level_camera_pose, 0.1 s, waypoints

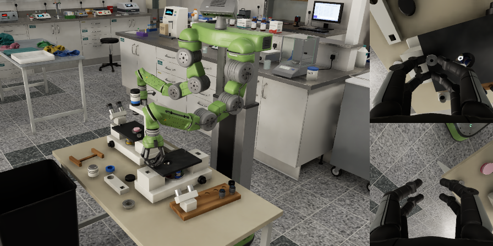R -272 878 2272, 0 100 0, 5 0 -100, 35, tips 18 -26 146, 18 25 147, -18 25 147, -18 -26 147. L -133 822 1452, 0 100 0, 92 0 38, 18, tips 19 17 146, 18 -17 146, -18 -6 142, -18 6 143. Base. Camera 976, 1 39 92, 100 -2 0
R432720818500600500505500400035t500500500i500500500m500500500r500500500 L467706613500600500592500538018t500500500i500500500m500500500r500500500 B500500500

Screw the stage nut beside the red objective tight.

Rt500500501 L464705613501600500594499465004t500486495i500522491m500508497r500492497 B500501500
